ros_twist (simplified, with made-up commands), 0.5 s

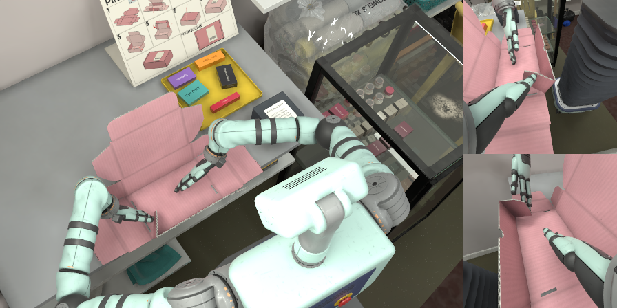R 383 19 887, -65 8 -76, 55 74 -39, 24, tips 46 88 62, 22 121 81, 4 128 86. L 354 264 917, -58 21 -78, -31 83 46, 25, tips 47 -88 62, 22 -121 81, 3 -129 85. Base. Camera -184 380 2340, 39 -30 -87, -50 -86 7

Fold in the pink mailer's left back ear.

right_twist: {linear: {x: 0.000, y: 0.001, z: 0.000}, angular: {x: 0.00, y: 0.00, z: 0.00}}
right_gripper: {position: 0.009}
right_thumb: {thumb_x: 0.000, thumb_y: 0.000, thumb_z: 0.000}
right_index: {index_x: 0.000, index_y: 0.000, index_z: 0.000}
right_middle: {middle_x: 0.000, middle_y: 0.000, middle_z: 0.000}
left_twist: {linear: {x: 0.081, y: 0.231, z: 0.007}, angular: {x: -0.10, y: -0.77, z: -0.69}}
left_gripper: {position: 0.025}
left_thumb: {thumb_x: 0.000, thumb_y: 0.001, thumb_z: 0.002}
left_index: {index_x: 0.000, index_y: 0.000, index_z: 0.000}
left_middle: {middle_x: 0.000, middle_y: 0.000, middle_z: -0.002}
cmd_vel: {linear: {x: 0.000, y: 0.000}, angular: {z: 0.000}}
